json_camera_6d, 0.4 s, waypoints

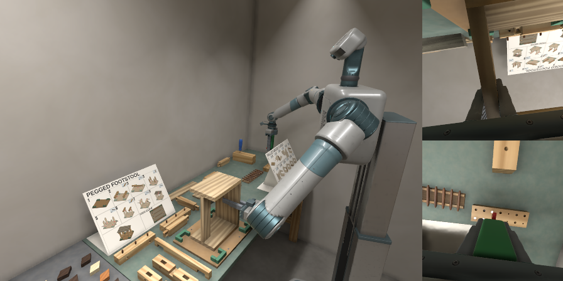R 473 63 1942, -1 95 31, 61 -24 76, 42. L 78 307 1253, -80 -20 57, -60 24 -76, 18. Base. Camera 823, 1 -95 -31
{"right": {"position": [0.473, 0.063, 1.942], "rotation": [-0.795, -0.194, 0.574, 0.606, -0.238, 0.759], "gripper": 0.042}, "left": {"position": [0.078, 0.307, 1.253], "rotation": [-0.014, 0.951, 0.309, -0.600, 0.239, -0.763], "gripper": 0.018}, "base": [0.000, 0.000, 0.000]}

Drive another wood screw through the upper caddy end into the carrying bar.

{"right": {"position": [0.472, 0.087, 1.948], "rotation": [-0.801, -0.202, 0.563, 0.598, -0.244, 0.763], "gripper": 0.032}, "left": {"position": [0.078, 0.306, 1.254], "rotation": [-0.008, 0.952, 0.306, -0.604, 0.239, -0.760], "gripper": 0.000}, "base": [0.000, 0.000, 0.000]}
